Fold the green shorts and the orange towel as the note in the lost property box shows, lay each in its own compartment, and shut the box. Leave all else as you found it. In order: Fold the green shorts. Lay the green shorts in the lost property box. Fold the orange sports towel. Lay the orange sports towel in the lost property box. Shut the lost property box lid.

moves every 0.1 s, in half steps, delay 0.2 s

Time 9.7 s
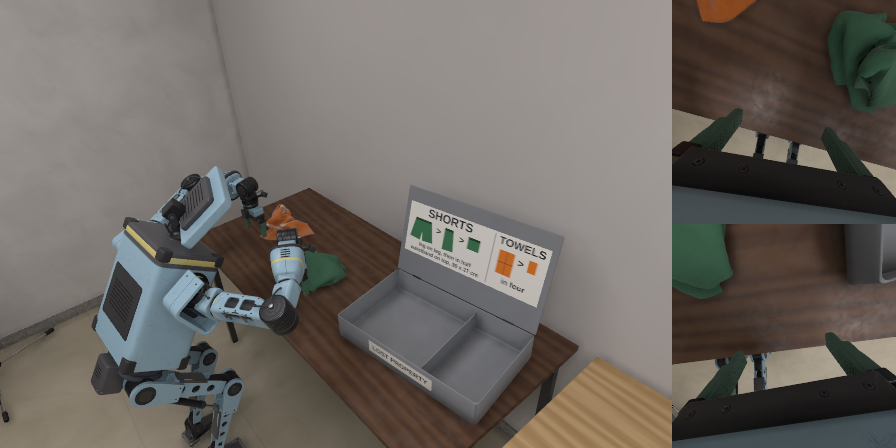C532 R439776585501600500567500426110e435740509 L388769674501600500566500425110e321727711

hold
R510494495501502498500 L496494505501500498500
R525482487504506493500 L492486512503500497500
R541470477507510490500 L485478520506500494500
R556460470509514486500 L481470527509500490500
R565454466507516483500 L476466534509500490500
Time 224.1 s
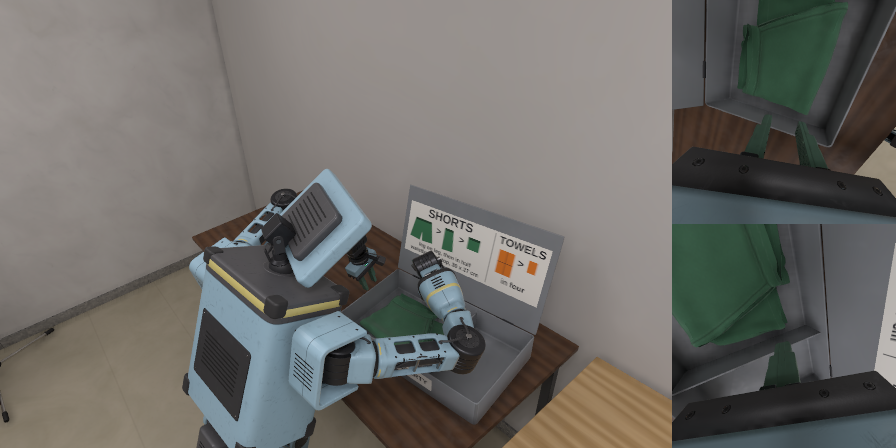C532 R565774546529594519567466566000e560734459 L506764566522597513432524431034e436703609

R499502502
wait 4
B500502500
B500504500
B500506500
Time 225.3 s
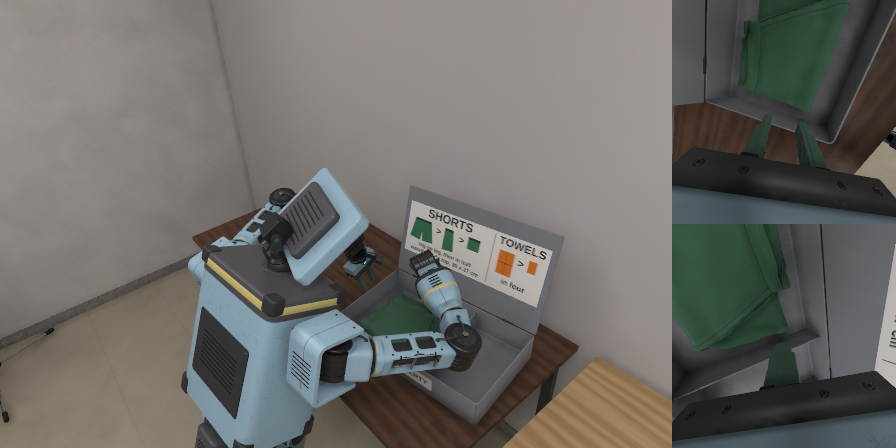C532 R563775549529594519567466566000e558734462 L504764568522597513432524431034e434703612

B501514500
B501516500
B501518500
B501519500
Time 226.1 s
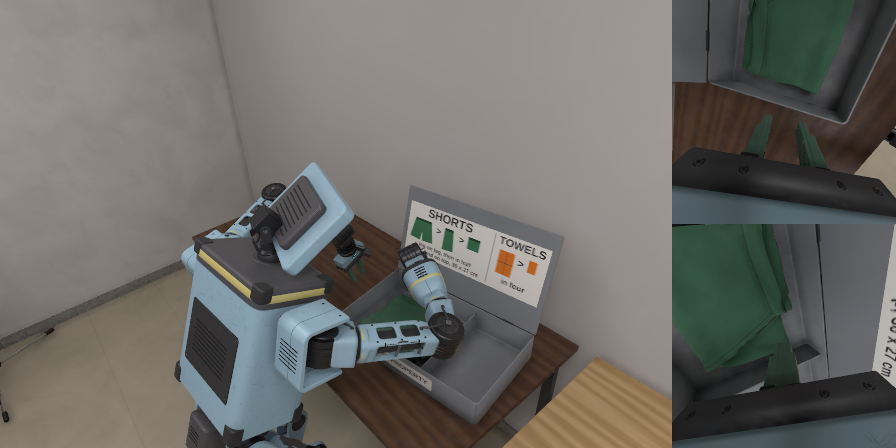C532 R554775561529594519567466566000e549734474 L495764580522597513432524431034e425703624

B502527500
B502529500
B502530500
B502531500
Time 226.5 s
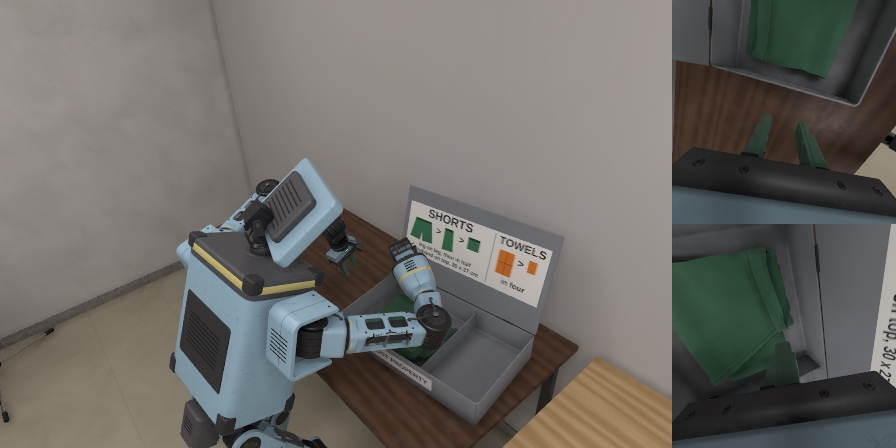C532 R547775570529594519567466566000e541734483 L488764590522597513432524431034e418703634

B502532500
B502533500
B502534500
B502535500
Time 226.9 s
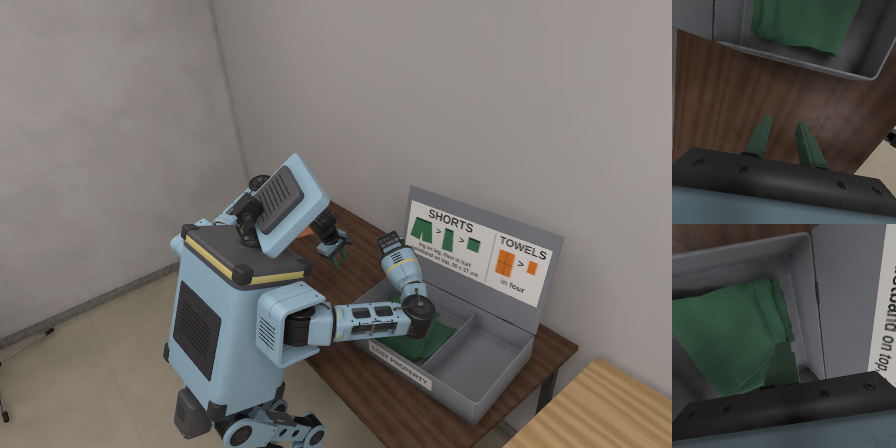C532 R538775582529594519567466566000e533734494 L479764601522597513432524431034e409703645

B502536500
B503537500
B503538499
B503538499
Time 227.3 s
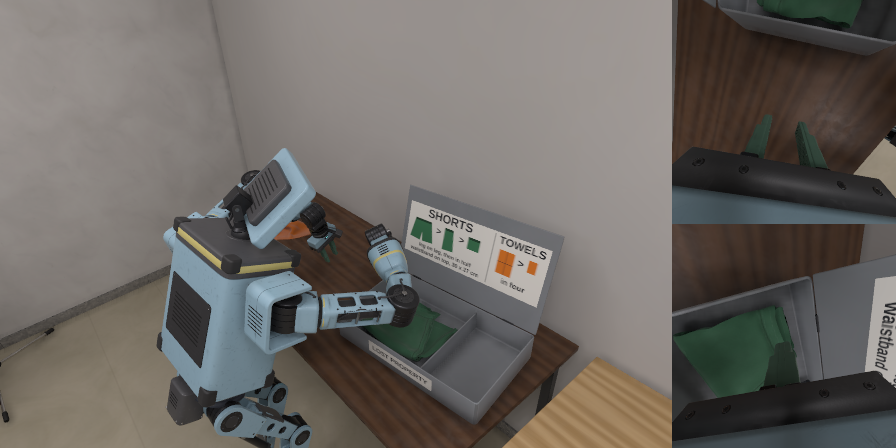C532 R528775594529594519567466566000e523734507 L469764613522597513432524431034e400703657

B502539500
B502539500
B503540500
B503540500
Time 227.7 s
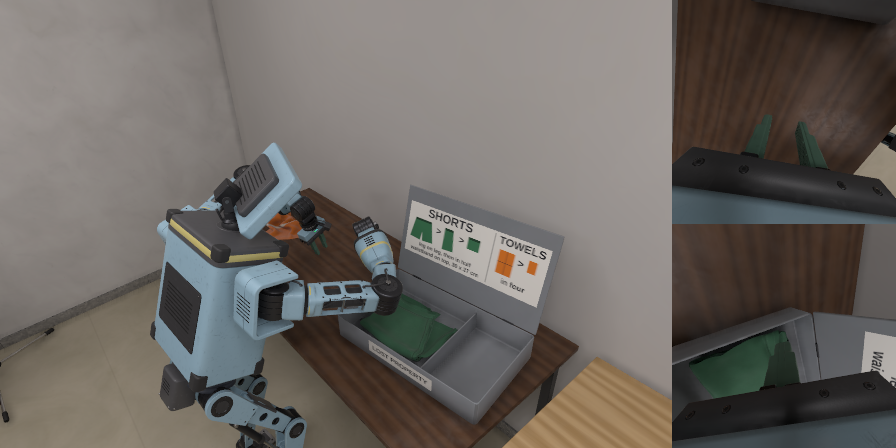C532 R518775608529594519567466565000e513734520 L459764627522597513432524431034e389703671

B503540500
B502540500
B502540499
B503541499
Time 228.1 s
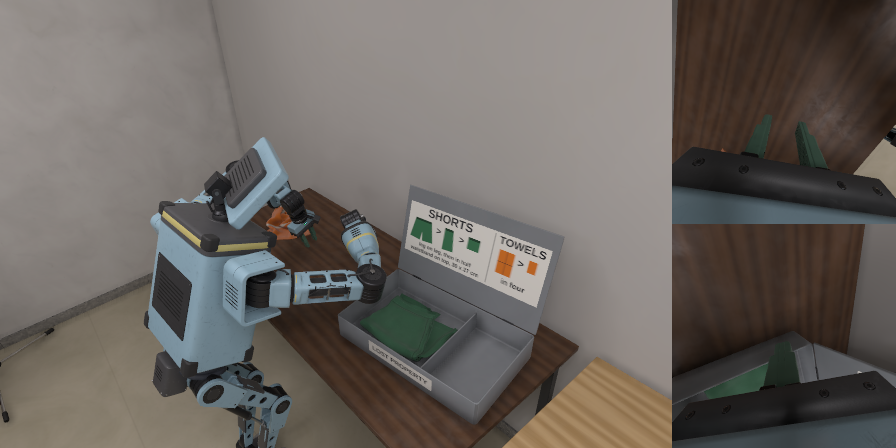C532 R507775622529594519567466566000e502734534 L448764641522597513432524431034e379703685

B503541500
B503540500
B503540500
B502539500
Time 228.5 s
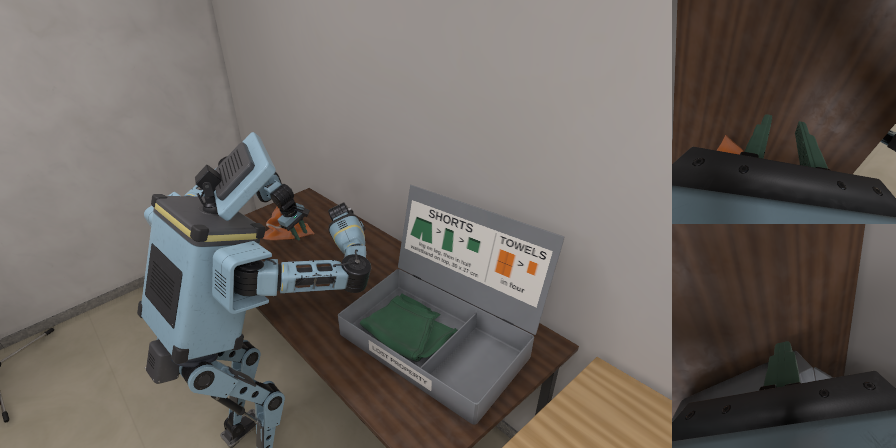C532 R497775636529594519567466565000e491734548 L437764655522597513432524431034e368703699

B502539500
B502539500
B503538500
B503537500
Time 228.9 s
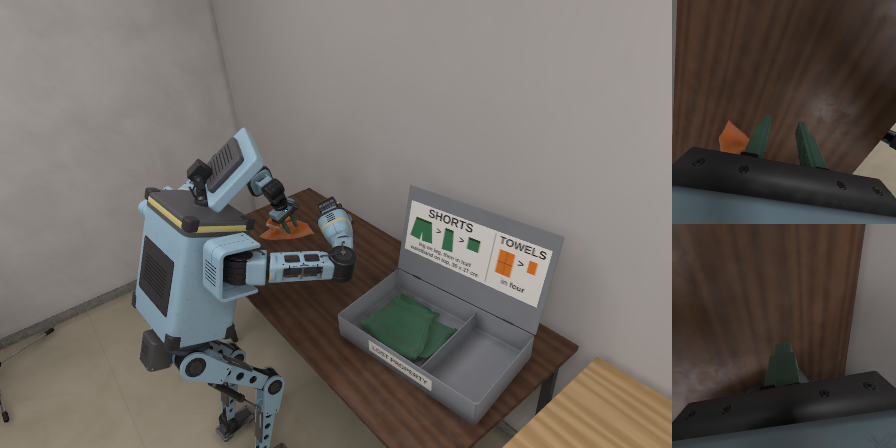C532 R486775649529594519567466565000e480734562 L427764669522597513432524431034e357703713

B503537499
B502536499
B502535500
B502534500
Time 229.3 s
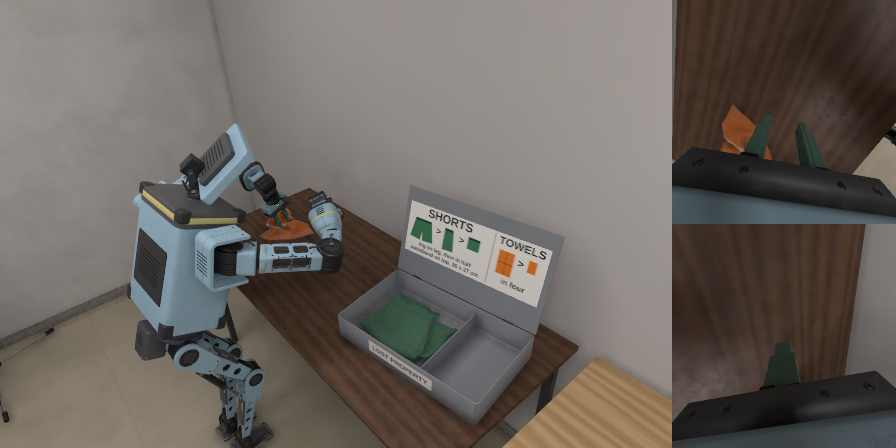C532 R476775662529594519568466565000e471734575 L417764682522597513431524431034e348703726

B502532500
B502531500
B502530500
B502530500
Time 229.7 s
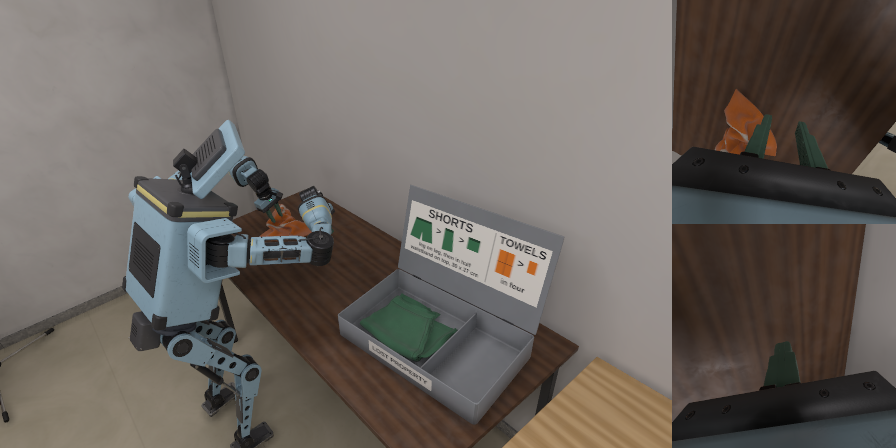C532 R468775674529594519567466565000e462734586 L408764693522597513431524431034e339703737

B502528500
B502526500
B502525500
B501524499
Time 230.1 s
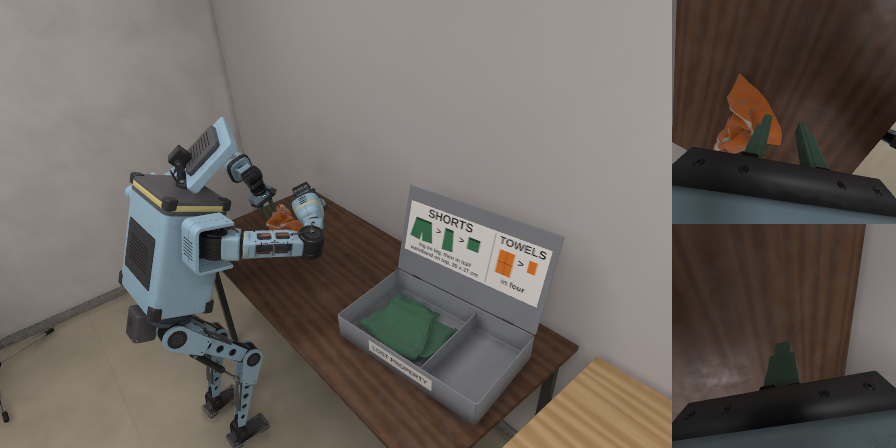C532 R460775684529594519567466565000e454734596 L401764703522597513431524431034e331703747

B501522499
B501521500
B501519500
B501517500
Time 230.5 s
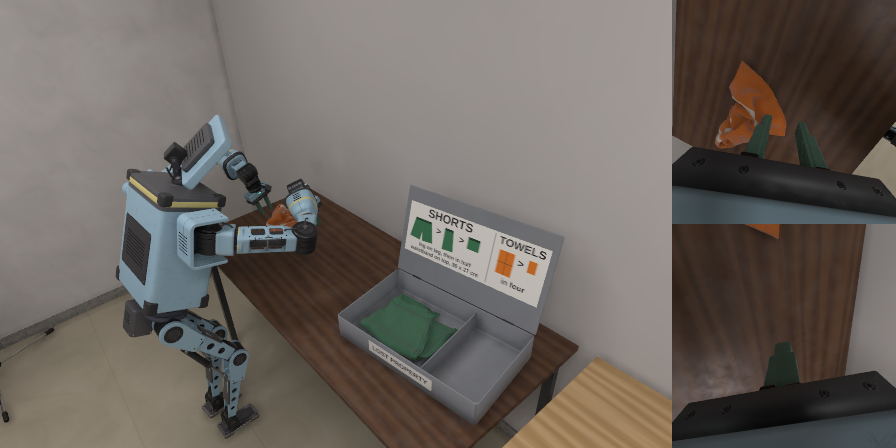C532 R454775691529594519568466565000e448734604 L395764711522597513431524432034e325703755

B502515500
B501514500
B501512500
B501510500
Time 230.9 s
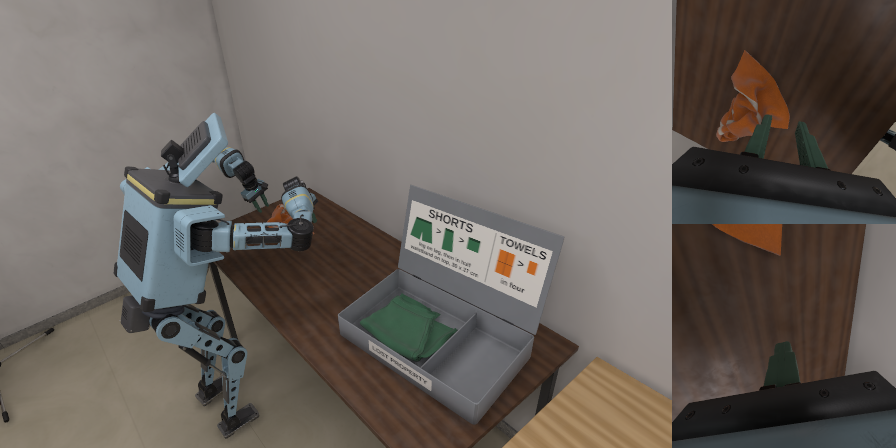C532 R450775697529594519568466565000e444734610 L391764717522597513431524432034e321703761

B501509500
B500507500
B500505500
hold
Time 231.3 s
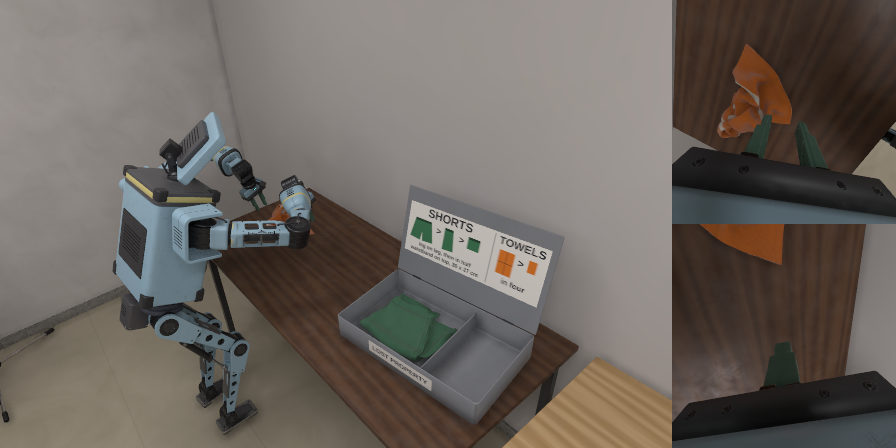C532 R448775700529594519568466565000e442734613 L388764720522597513431524432034e319703764

hold
hold
R498506506498494499540 L499508502499500502536
R495512515496486499540 L498518508499498502500
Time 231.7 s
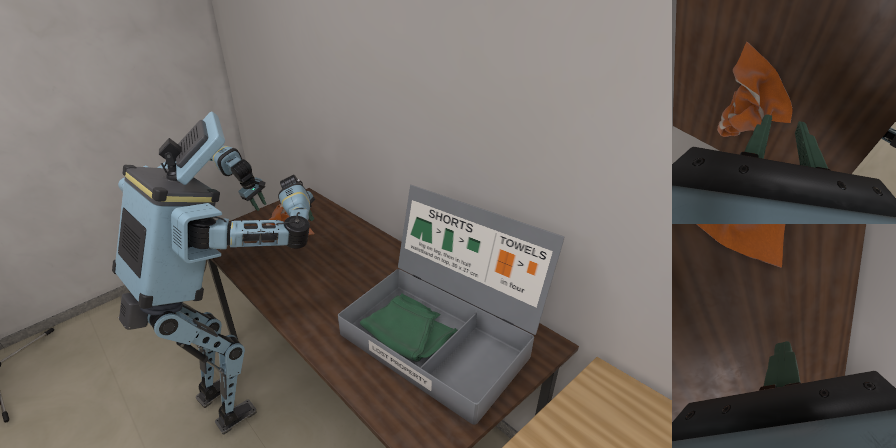C532 R447775700529594519568466565000e441734613 L388764720522597513431524432034e319703764

R494520525492480498540 L496528511497496503500
R493524529490474497540 L496534513497496503500
R492524531490472497537 L495536515498498506500
R492524531492472498500 L494534513498498506500
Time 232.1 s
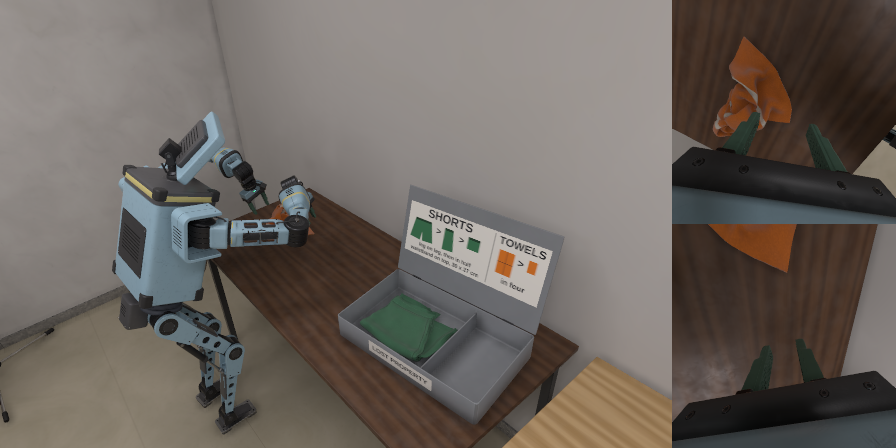C532 R446779705528594518557468576048e440735618 L387770722519597512432522430070e318707765

R492526531492472498500 L494534513497496503500
R492526531492472498500 L496536513497496503500
R492526531490474497500 L495536515496496505500
R492526531490474497500 L495534515498496506500
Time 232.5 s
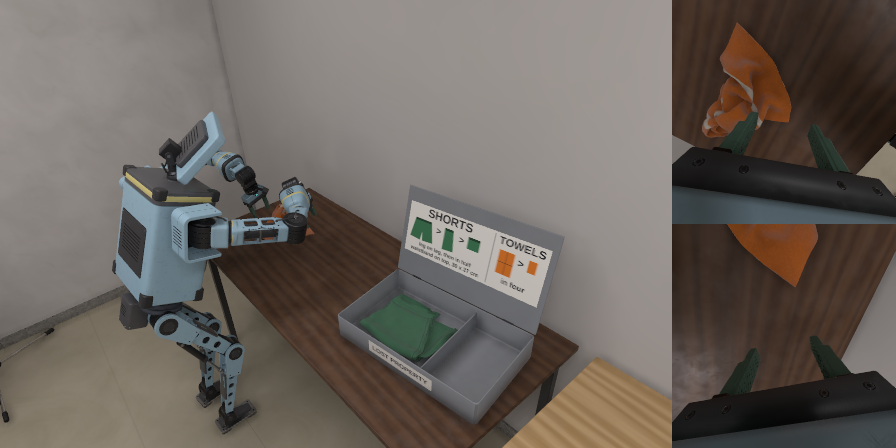C532 R444784712526595518538473588070e438736624 L386778725516598510433518428070e317711766

R492524531492472498500 L494536513499498504500e500512500
R493524529492472498500 L496536513497498503500
R492524531492472498500 L496534513497496503500
R492526531490472497500 L494536513496496505500
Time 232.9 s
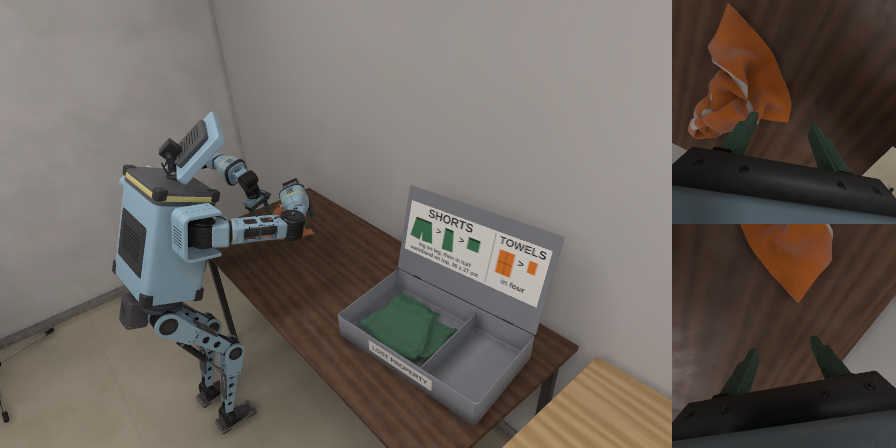C532 R443790719524596517519479596070e435737632 L385785728512599508434514426070e317715767

R492526531490474497500 L495534515498496506500
R492524531492474498500 L495534515499496504500
R492524531492472498500 L496534513499498504500
R492526531490472497500 L494536513496498505500
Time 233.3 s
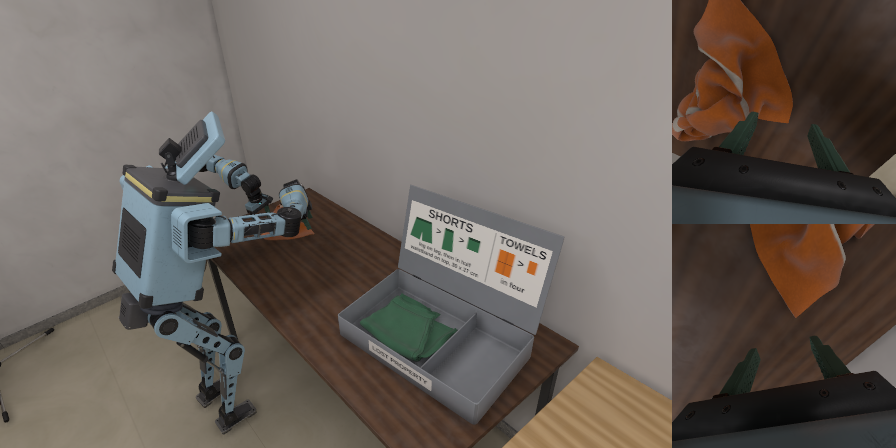C532 R441795726522596515498485599070e430738640 L384793731508599507436510424070e316719767

R492526531490472497500 L494536513496496505500
R493524529492474498500 L496534513497496503500
R495518523495478496500 L497526510499498504500
R497512516497484497500 L498518508
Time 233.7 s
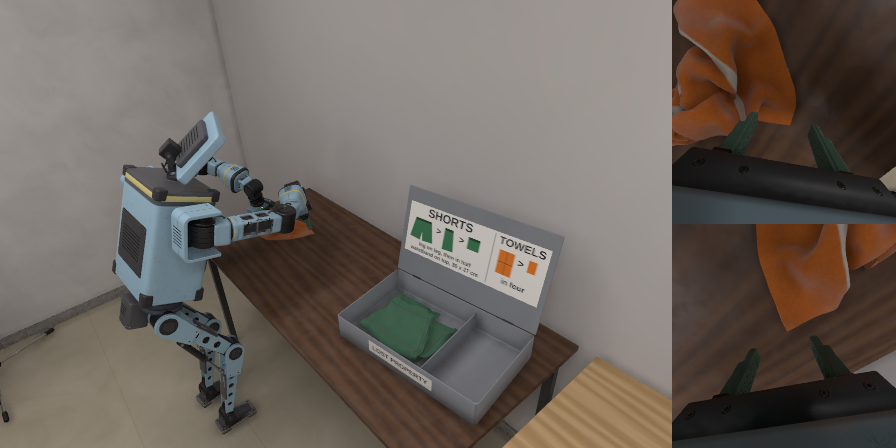C532 R439801732521597513477492597070e424739648 L383801734504600504438506422070e316724767

R499506508498492499500 L499510504
hold
hold
R500500500
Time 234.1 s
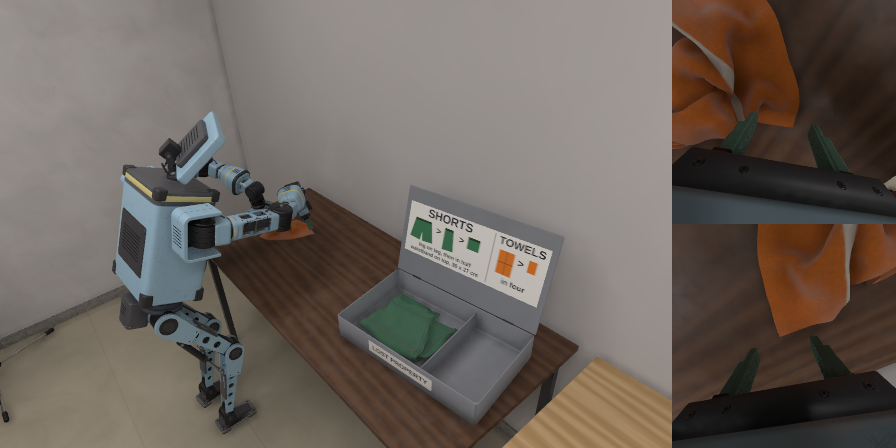C532 R438803734521597512469495595070e421739651 L383803735503600505438506422070e316725767

R500502500 L500502500
R497510501 L498508499500498500500
R495518503 L499518497e503504499
R493528502499498502500 L499528497500498500500e508508496
R492536504499496504500 L499536497500498500500
R490540505499496504500 L499540497500496500500
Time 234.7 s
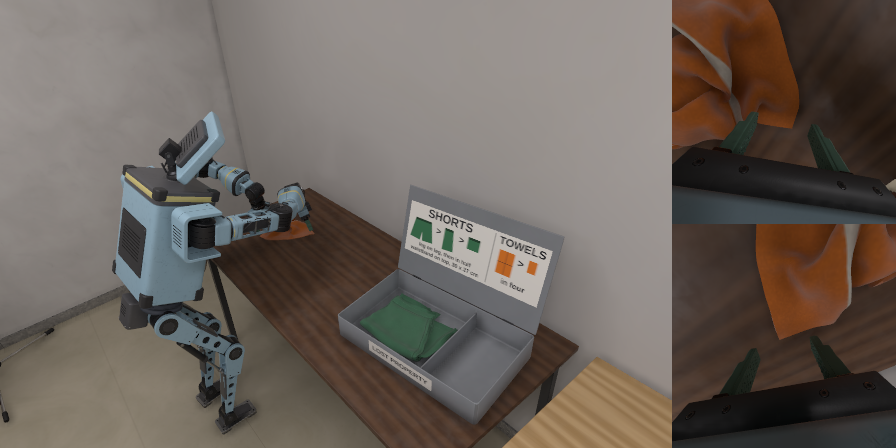C532 R438806735521597512469495595070e420741651 L383806735503600505439505421070e316727766

R490538505 L499538497
R495530503499498502500 L497530497
R496522501 L499520497500498500500
R497510501 L501510498
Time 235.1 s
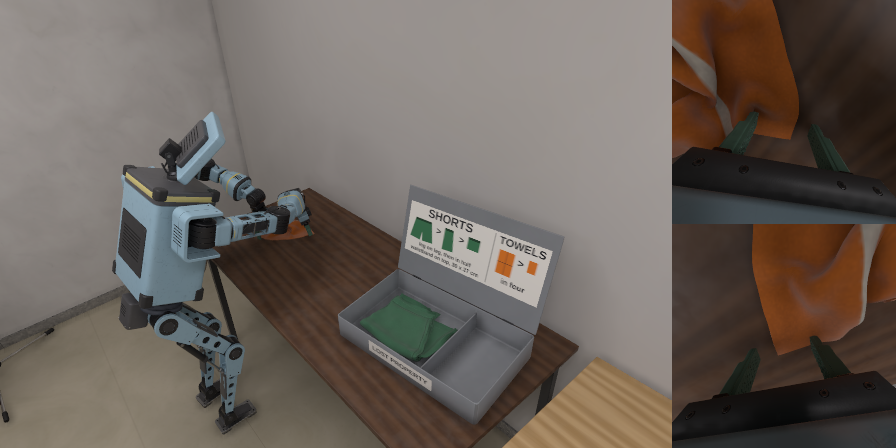C532 R436814736518598512467495594070e416745654 L382814735503600504440505420070e317731765

L501504498
hold
hold
R500504500
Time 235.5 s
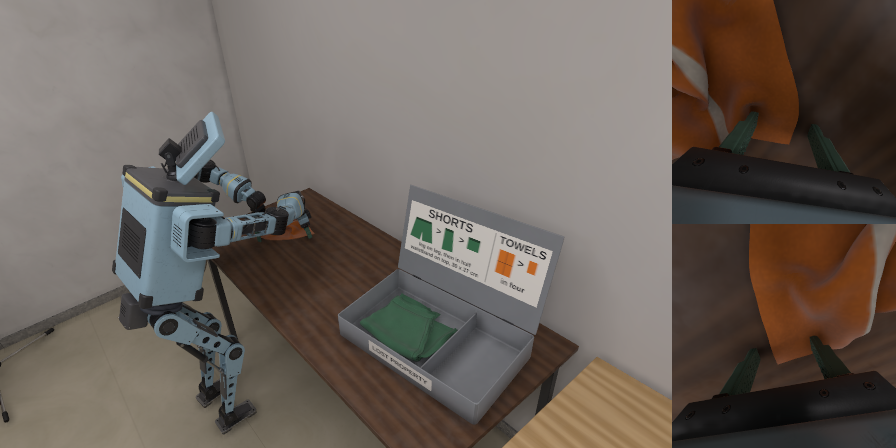C532 R435816736518598512467495594070e416745654 L382816734503600504441505420070e317732765

R500506500
R500506500
hold
hold
R500506500500498500460 L501504498500500500460
